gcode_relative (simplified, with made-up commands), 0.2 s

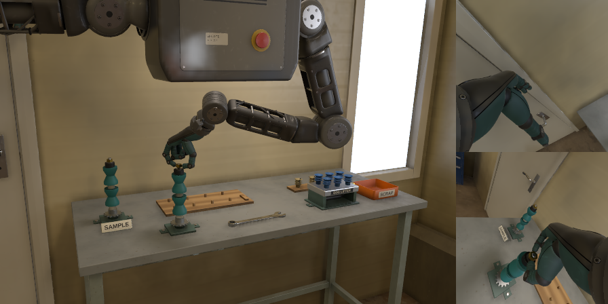R 202 43 195, 5 2 -100, 80 60 6, 13, tips 17 27 106, 18 66 108, 7 44 66, -10 42 59. L 456 444 598, 0 0 -100, -100 0 0, 96, tips 15 12 123, 21 -106 124, 4 -106 125, -13 -107 122. Base. Camera -863 361 509, 89 -40 -23, -41 -91 1

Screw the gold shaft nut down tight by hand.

T1 G91 G1 X0.0 Y1.0 Z0.3 A0.6 B-0.4 C22.1 S12.9
T1 M100 (index) -0.1 -0.8 -1.0
T1 M100 (middle) 0.0 0.3 3.5
T1 M100 (ring) 0.0 -0.9 2.9
